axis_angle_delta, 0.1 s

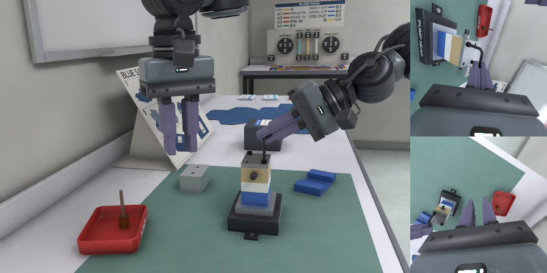R 643 -186 193, 0 0 -100, 66 -75 0, 21. L 457 -99 158, 19 -85 -50, 12 -48 87, 4. Camera 1101 21 340, -90 -33 -27, -34 94 -4

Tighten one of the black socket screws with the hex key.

right position: 0.0 0.0 0.0
left position: 0.1 -0.3 0.9; rotation: 0.08 -0.13 0.99 4.6; gripper: 0.0
